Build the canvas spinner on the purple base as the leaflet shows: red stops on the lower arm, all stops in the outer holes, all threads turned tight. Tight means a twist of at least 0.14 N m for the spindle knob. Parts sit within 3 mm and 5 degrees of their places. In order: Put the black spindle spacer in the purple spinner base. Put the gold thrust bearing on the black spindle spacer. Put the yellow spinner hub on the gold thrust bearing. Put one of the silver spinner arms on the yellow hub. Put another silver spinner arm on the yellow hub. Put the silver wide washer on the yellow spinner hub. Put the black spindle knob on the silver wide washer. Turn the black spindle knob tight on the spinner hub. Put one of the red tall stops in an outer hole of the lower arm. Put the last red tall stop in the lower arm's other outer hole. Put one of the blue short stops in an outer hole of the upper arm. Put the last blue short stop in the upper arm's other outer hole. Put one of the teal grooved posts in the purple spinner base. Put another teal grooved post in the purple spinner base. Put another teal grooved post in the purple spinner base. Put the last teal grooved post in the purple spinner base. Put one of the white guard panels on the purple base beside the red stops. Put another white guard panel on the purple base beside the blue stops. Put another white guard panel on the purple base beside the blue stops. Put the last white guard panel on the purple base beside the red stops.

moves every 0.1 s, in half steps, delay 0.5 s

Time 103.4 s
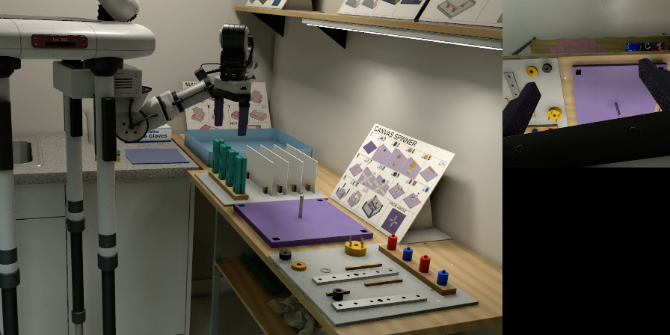C515 R494576625499600500446500584110e495550709

hold
B500499500
B499497500
B499493499
B499490499
B498487499
B497483498
B497480498
B496477498
B496475498
B495472497
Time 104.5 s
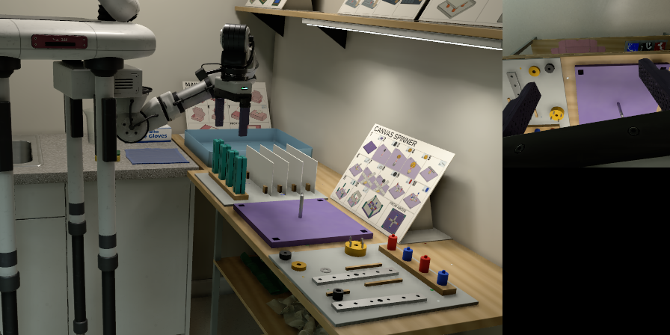C515 R494575623500600500446500584110e496550706

B495469497
B495467497
B494465496
B494463496
B494461496
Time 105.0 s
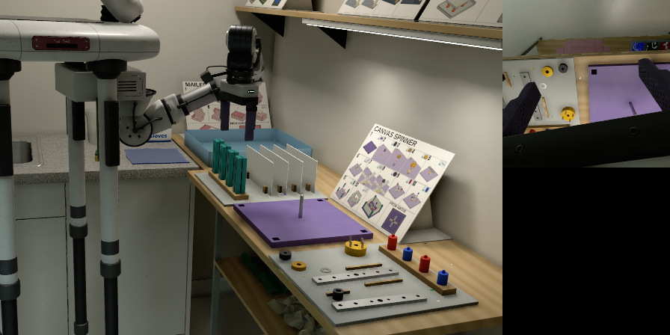C515 R499576611499600500447500585110e501550695

B493459496
B493458496
B493457496
B493456496
B492455495
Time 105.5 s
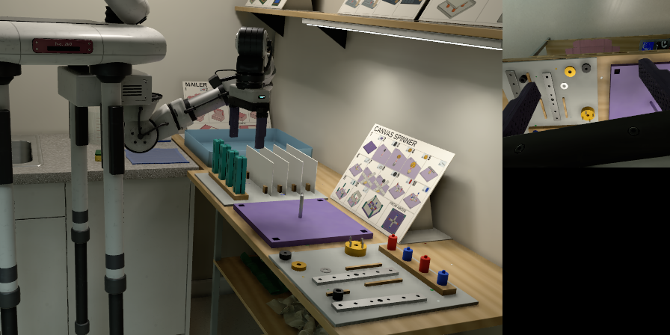C515 R504576595499600500448500585110e508550676

B492455495
B493455495
B493455496
B493455496
B493455496
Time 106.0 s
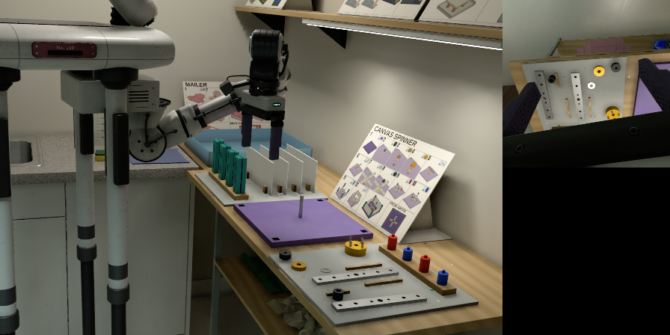C515 R512576571499600500449500586110e517550652

B493456496
B493458496
B493460496
B493461496
B494462496
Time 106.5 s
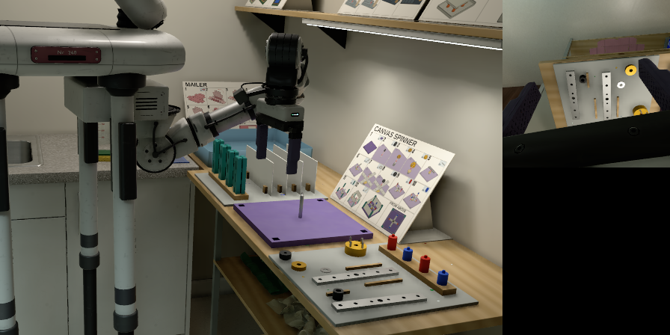C515 R521576544499600500451500587110e527550627

B494464496
B495467497
B495469497
B495472497
B496474497
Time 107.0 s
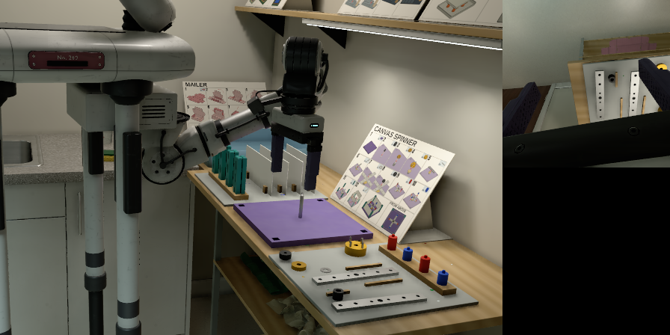C515 R528576522499600500452500588110e535550603

B497477498
B497480498
B497484498
B498487499
B498490499
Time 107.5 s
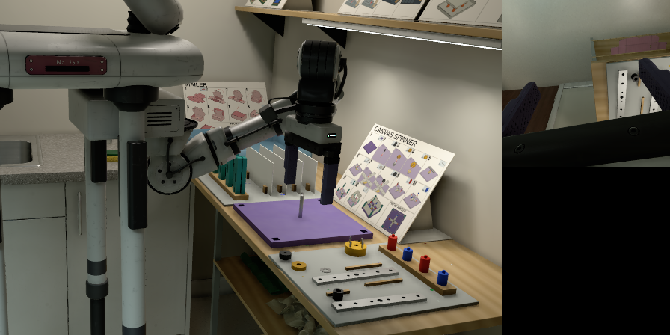C515 R533576503499600500453500588110e541550584

B499492499
hold
hold
hold
R507492522500492500460
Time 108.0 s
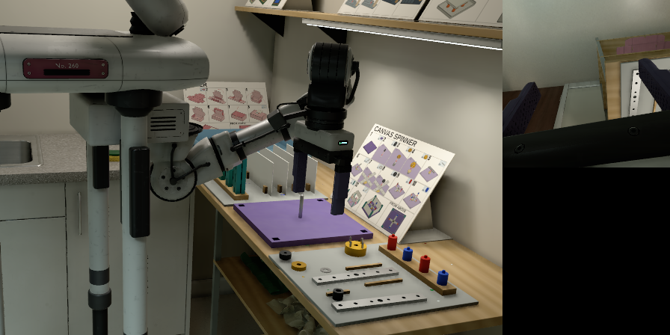C515 R536576491499600500454499589110e545550573

R516488542500482500460
R527492569500474500460
R532498589500470500500
R536502598500468500460
R536504598500468500462
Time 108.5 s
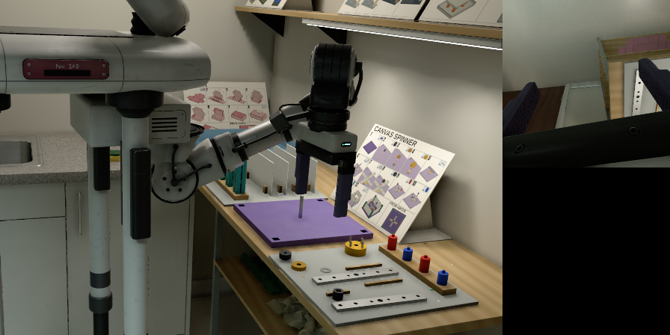C515 R537576489499600500454500589110e546550571

R536504598502468501500
R536504598502468501500e454500587
R536504598500468500500e441488586
R534504597500468500500e445496579
R534512595502466501500
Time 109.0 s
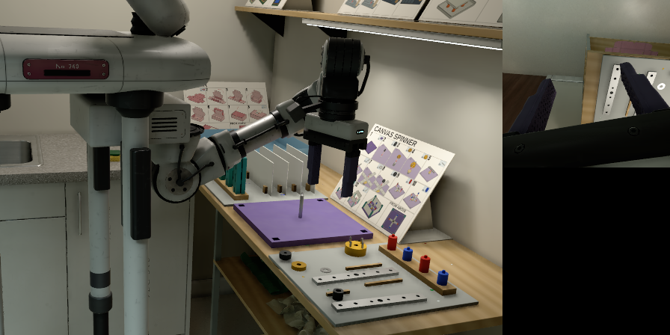C515 R544574508500600500434500575070e542551590

R533526588502464501500
R528542576500464500500
R522554561501464498500
R517570545501464498500
R510584528500466500500
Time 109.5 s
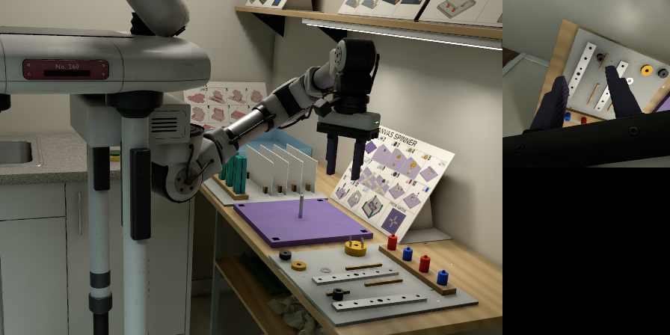C515 R554575534499600499415500552042e530552614

R506596514500466500500
R502602505500466500500
R499602502500468500500
R498602499500468500500
R498604499500468500500
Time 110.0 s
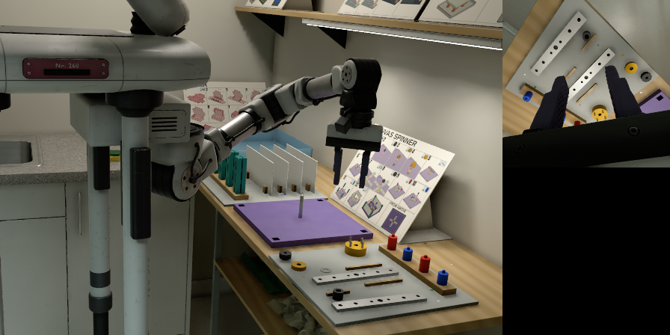C515 R560588553500600500402500521042e520559628

R498604499500470500500
R500602500500470500500
R500596500500470500500
R498574499500478500500
R498550499498488499500
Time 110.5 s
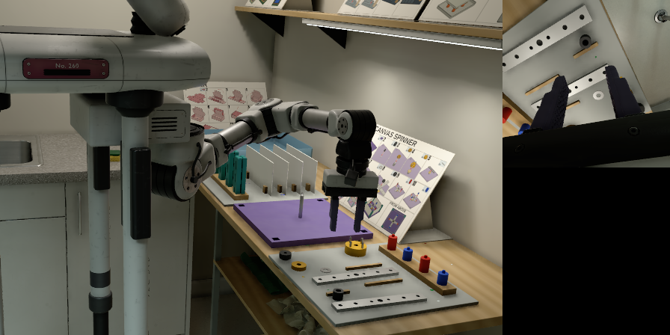C515 R561612555499600500400499492042e518569633

R500526500
R500508500
hold
hold
hold
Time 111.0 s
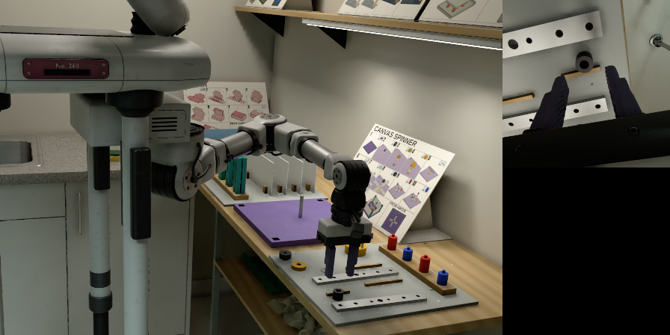C515 R561641555499600500407499463042e520578634

hold
R504508502503500499500
R506518501
R504528500
R502532501500500500460
R500524500500500500460
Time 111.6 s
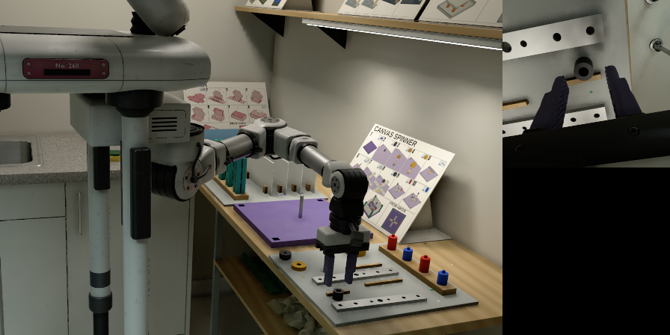C515 R561644555499600499408499462042e520580634

R500512500500500500460e501516503
R500506500500500500463e498510504
hold
hold
hold
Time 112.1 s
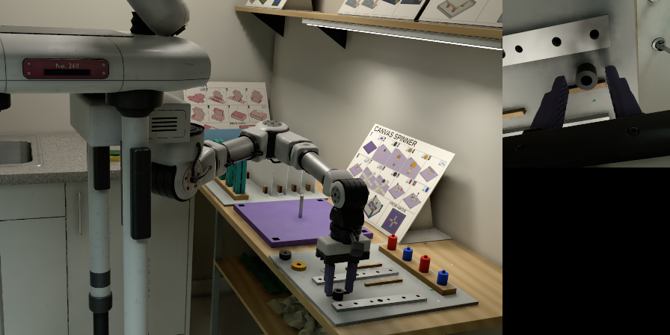C515 R562650555499600500408500462042e521582634

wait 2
R501476503
R500450509
R497432532
R493430555
R492446579
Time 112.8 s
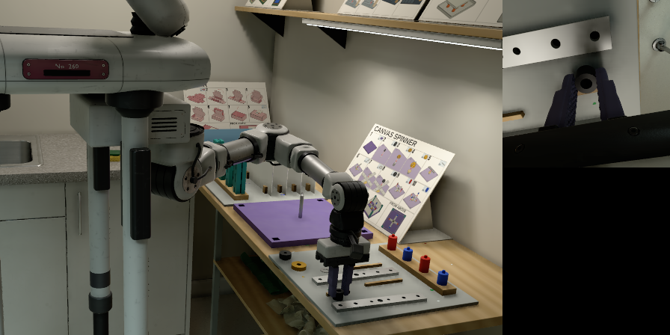C515 R562651555500600500408500462022e521584634

R491468595
R490480601
R489482603e414506538
R489482603e417512533
R489484603e424506523
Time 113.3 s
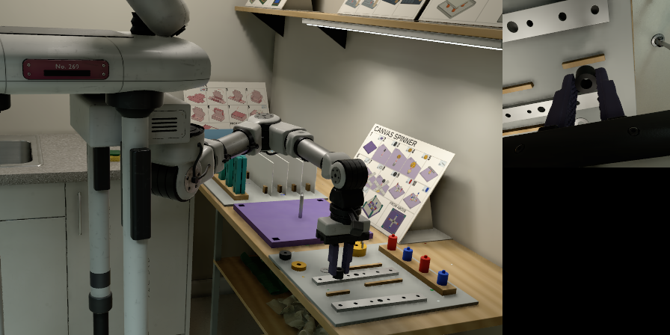C515 R561638561500600500408500462022e514577638

R489484603
R490484601
R490484601
R491484604
R491482604
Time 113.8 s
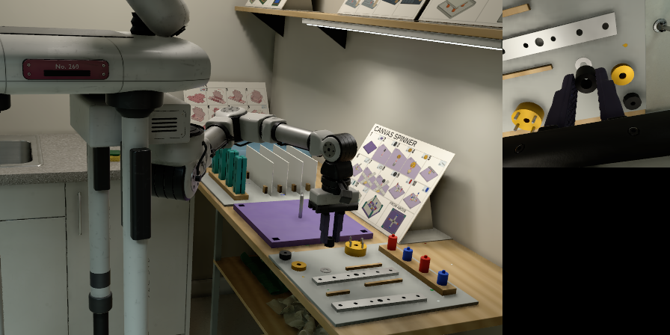C515 R558632588500600500408500462022e492577649

R489482603
R489484603
R489484603
R490484601
R489484603
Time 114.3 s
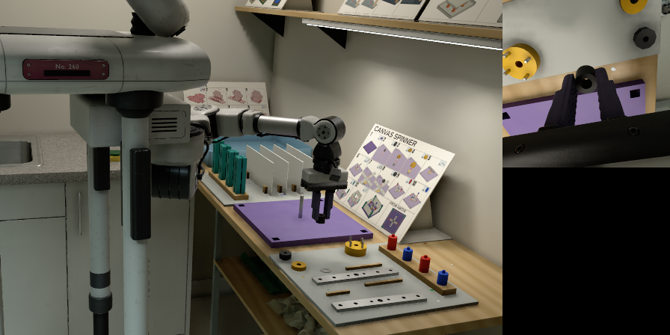C515 R555628613500600500408500462022e474578652

R489484603
R489484603
R490484601
R491486595
R493502564
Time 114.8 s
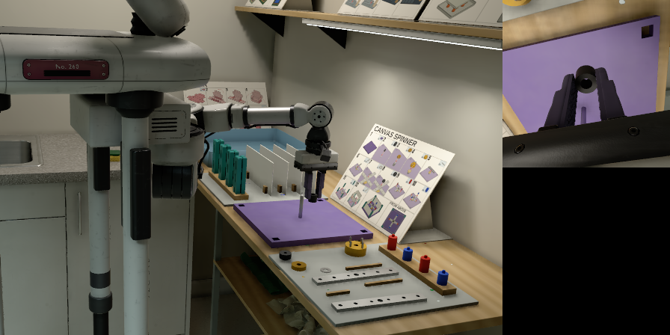C515 R552623644500600499408500462022e464577653

R497518532
R501516512
R501506503
hold
hold
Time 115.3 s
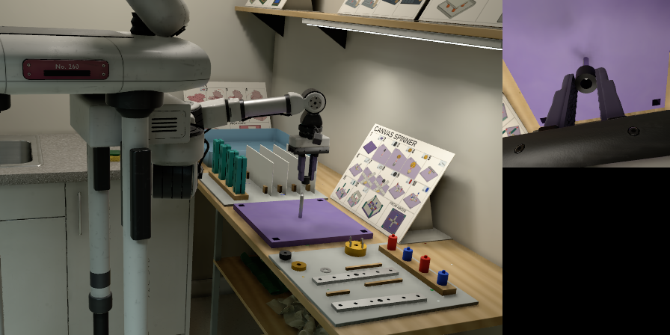C515 R549618671500600499408500462022e463576652

hold
hold
R498526499
R497550501
R499548502
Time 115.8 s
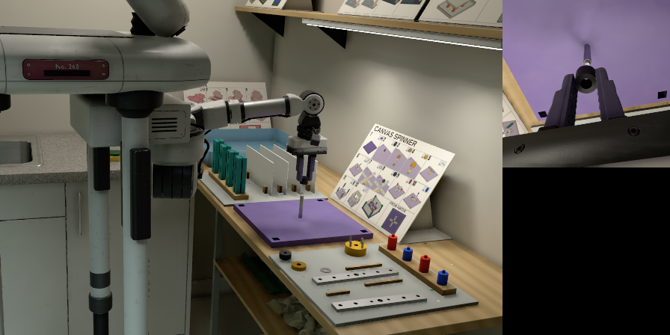C515 R548621675500600500408500462022e463577653

R500536500
R499548497
R500566500e496540503
R500578500
R501574498
R501548498
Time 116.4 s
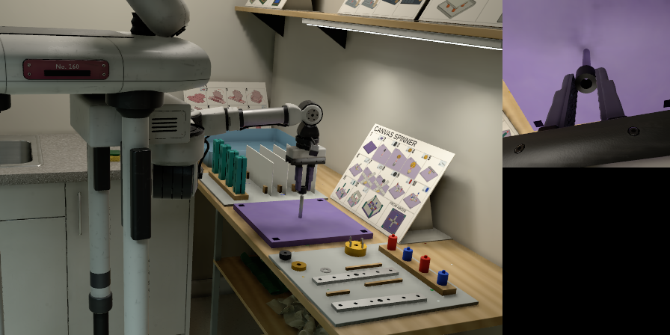C515 R548629675500600500408500462022e462581653

R500522500
hold
R500502500
hold
hold
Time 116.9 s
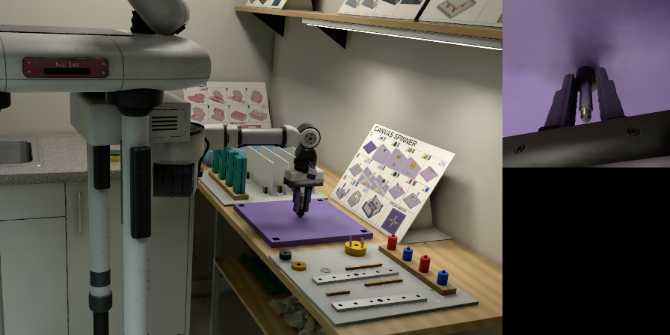C515 R548647675500600500408500462022e461590653

R500502500500500500514
hold
hold
hold
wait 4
R500472500
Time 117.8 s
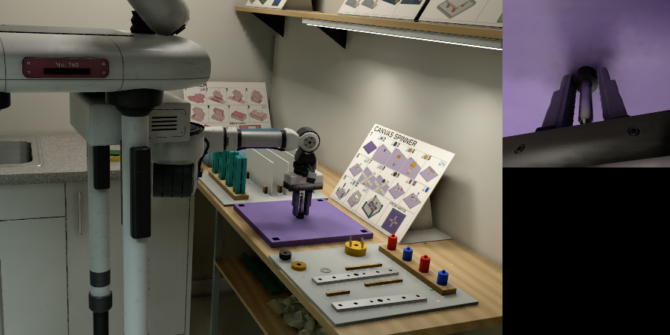C515 R548648675500600500408500462032e461592653

R501442498
R499418488
R499408472500500500520
R495422445
R493446419
R492480403
R493506397
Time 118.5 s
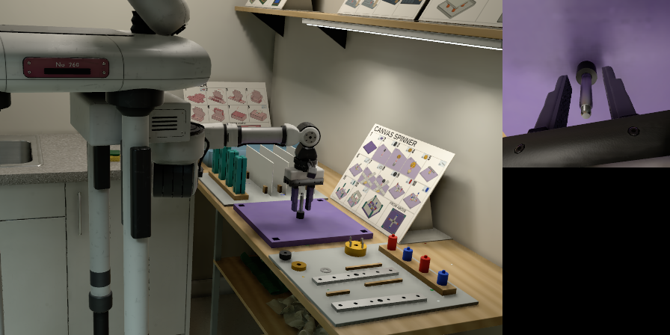C515 R548644675500600500408500462035e461589653

R493522394
R491526393e502518501
R491528393497500501500
R493528394
R494528395
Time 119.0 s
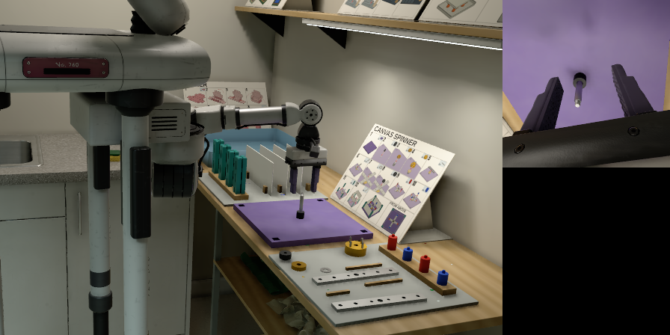C515 R547626658500600500408500462055e458580653

R493528394
R492528396
R492526396
R493526397
R494526404
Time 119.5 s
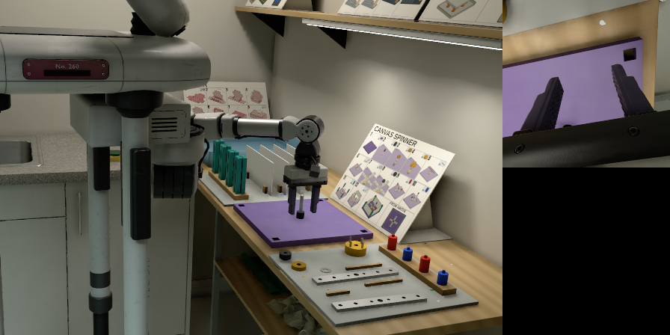C515 R545632630500600500408500462055e459583653

R494530434
R497532467
R499522488
hold
hold
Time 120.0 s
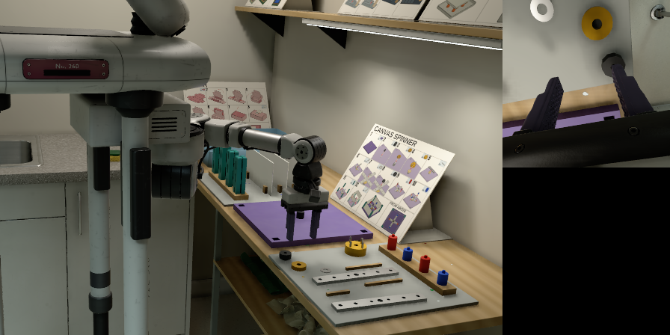C515 R543639604499600500408500462055e470584653

hold
R497514501
R497526501498500499500
R497530501
R499528502500500500460
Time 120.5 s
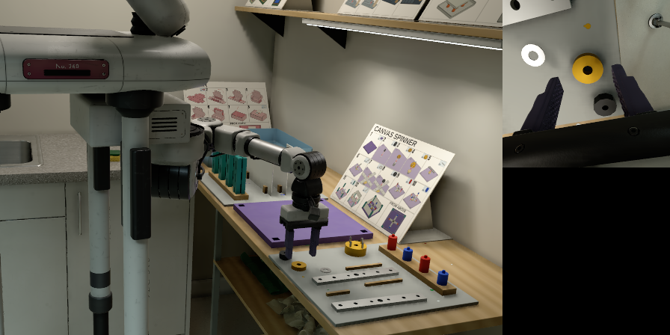C515 R542646592499600500408499462055e476586653

R500520500500500500460
R501512498500500500460
hold
hold
R500500500500500500460
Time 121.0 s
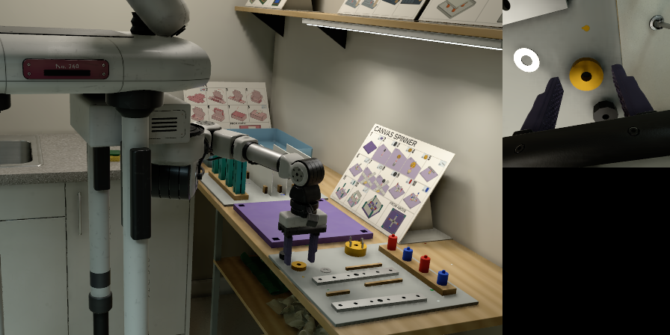C515 R542651592500600499408499462055e475589653

R500500500500500500490
R500500500500500500490
R500500500500500500490
hold
hold
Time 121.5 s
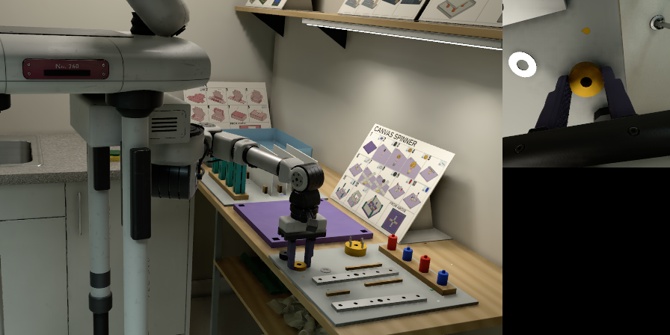C515 R542653592500600499408499462035e476590653

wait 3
R500474509e493494501
R501452523
R505450555
R507460585
R507466603
R507468606
R510468605
R510470605
R507470606e479494498
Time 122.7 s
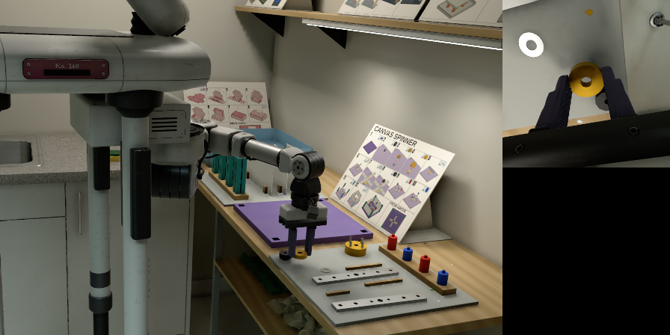C515 R542646598500600499408499462034e471587653

R507470606e485498499
R508470604
R508470604
R508470604
R508470604
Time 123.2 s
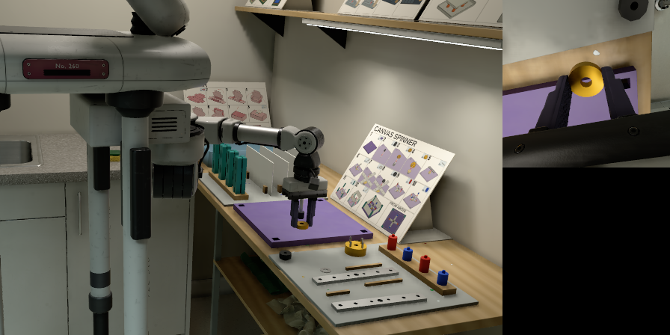C515 R544637626500600499408499462034e459583653

R509470602
R509472595
R506492569
R503514538
R502516513
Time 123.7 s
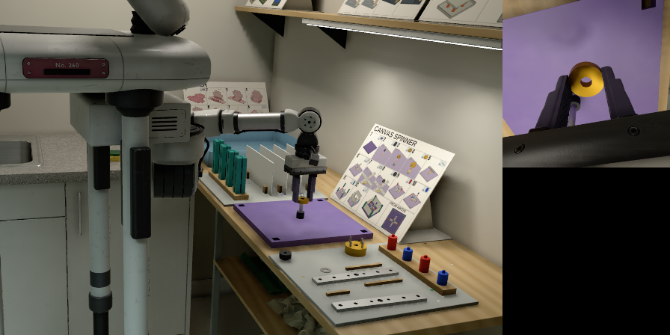C515 R546629652500600498408499462034e458581653

hold
hold
R500500500
R500502500
R500512500502500501500
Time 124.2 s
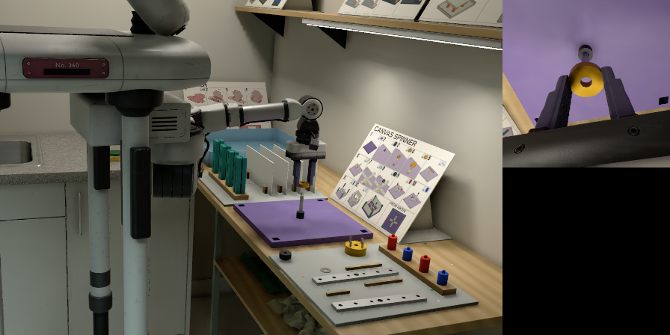C515 R548625675500600498408499462034e462579653

R500524500
R500530500
R500530500
R501536498
R499548497
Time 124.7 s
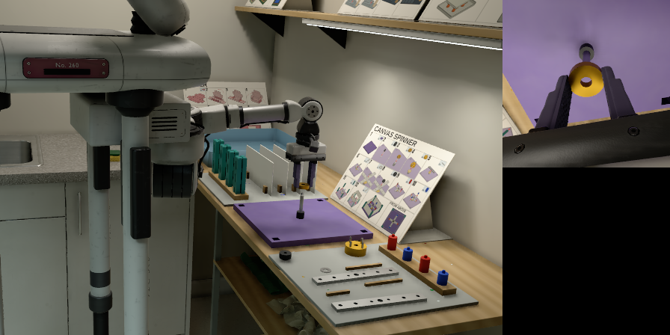C515 R548626675500600499408500462034e462580653

R498554499
R500550500
R500536500
R502518501
R500506500
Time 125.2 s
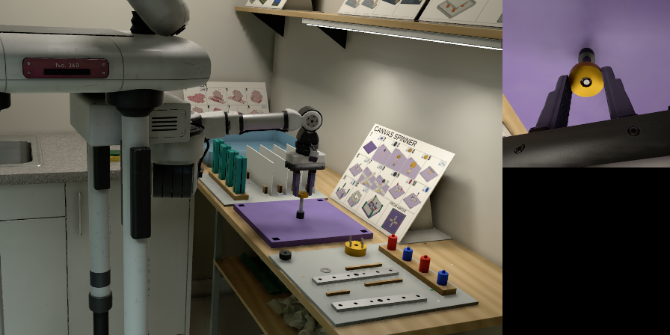C515 R548634675500600500408500462034e462583653

hold
hold
R500502500500500500516
hold
hold
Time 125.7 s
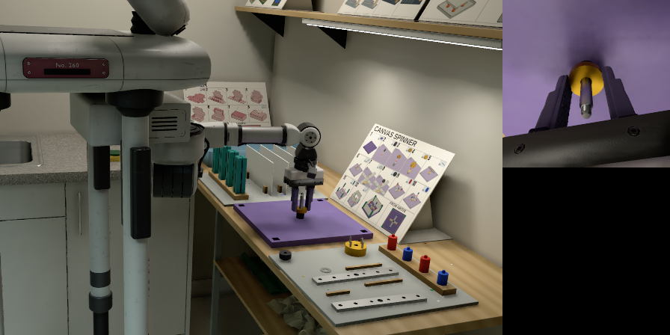C515 R548645675500600499408500462034e461589653

hold
hold
R500500500
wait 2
R506476492
R513456480500500500526
R531462451
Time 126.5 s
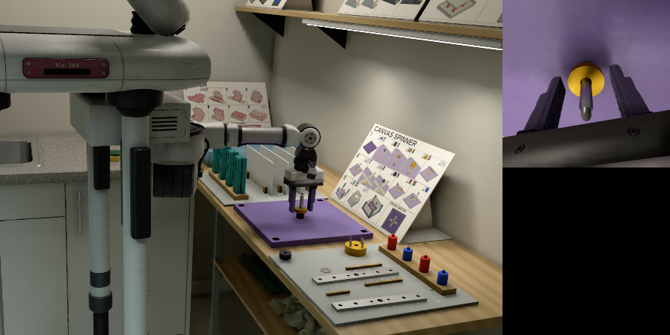C515 R548645675500600499408500462050e461589653

R549480424
R558494411e546504499
R558496406
R558496406
R558496408
R559498409
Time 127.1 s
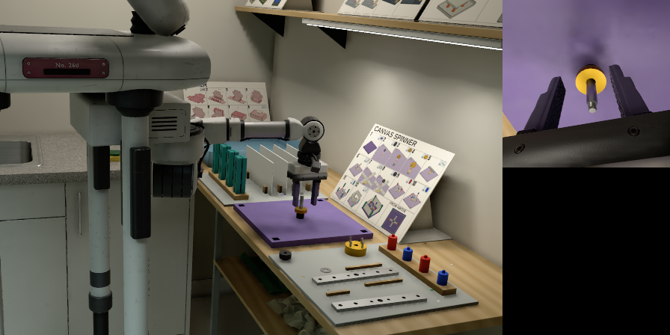C515 R551639670500600500408500462050e464586653

R559496409
R557496410
R553498417
R538512441
R519522469
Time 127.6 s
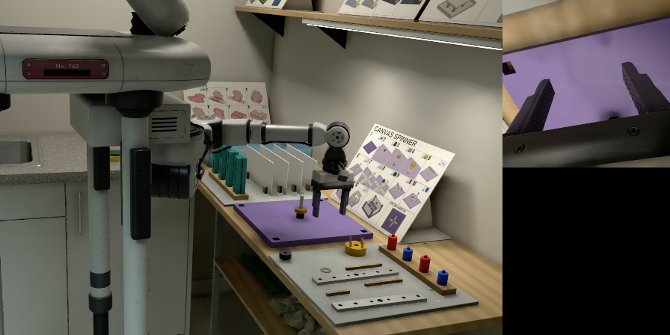C515 R567637646499600500408499462076e478585652

R506518489
hold
hold
R500500500
R500502500
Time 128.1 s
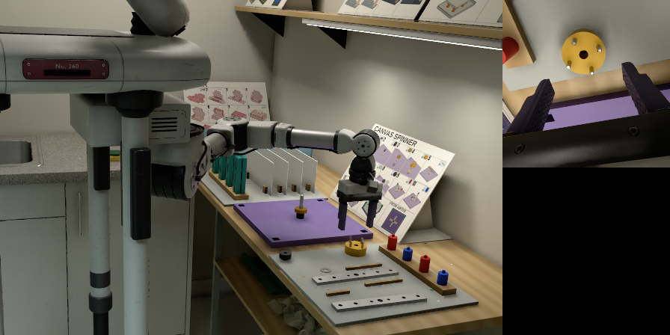C515 R581637625499600500408499462076e496584648

R501510498
R501522498
R501544498
R498560499498500499460
R498546499498500499460
R499522502500500500460
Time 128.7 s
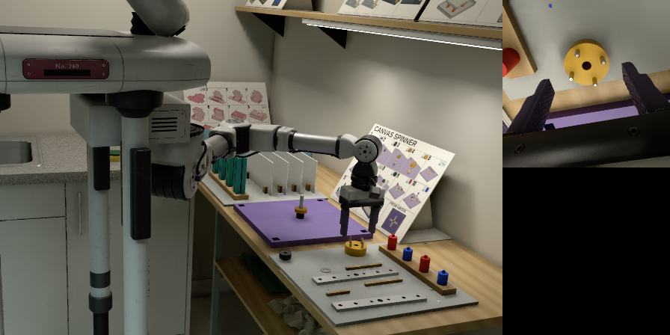C515 R582640622499600500408499462076e496585648

hold
R500500500500500500460
R500500500500500500460
R500500500500500500490
R500500500500500500490
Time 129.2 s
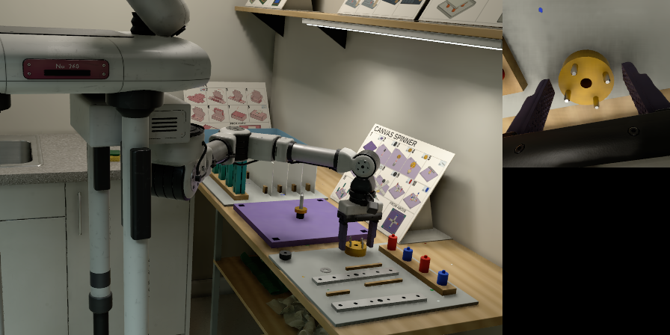C515 R582651622500600499408499462076e496591648

R500500500500500500490
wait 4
R497476505500502500500
R493454514500506500500
R476448537501508498500
R460454563500510500500e451486515
R453458577500512500500
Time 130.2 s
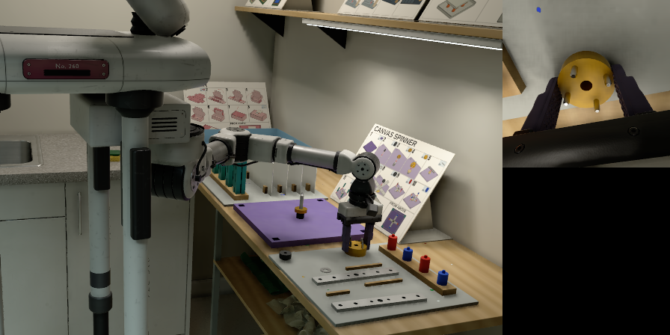C515 R582652622500600499408499462055e496591648

R449464579500512500500
R449464579500512500500
R451464580500510500500
R451464580502510501500
R449464579502512501500
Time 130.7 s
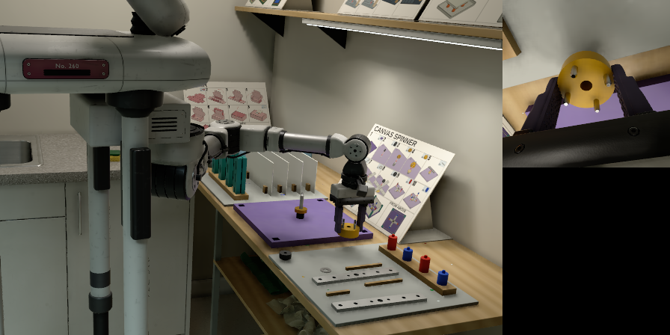C515 R577642630500600499406500467055e490587650

R449464579500512500500
R449464579499512502500
R452464579502510501500
R455470571502510501500
R469492549500508500500
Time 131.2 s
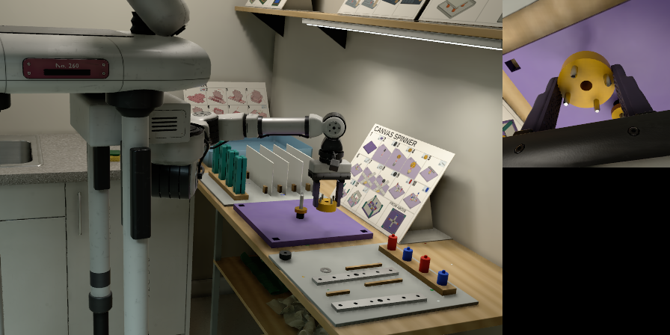C515 R563632651501600499403500477055e474582653

R485512524
R495514509500502500500
hold
R500500500
hold
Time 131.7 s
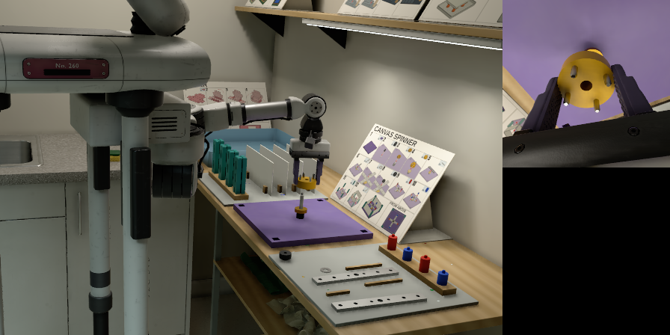C515 R549622673500600499401500489055e463578653

hold
hold
hold
R501500498
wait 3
R500512500
R499524502501500503500
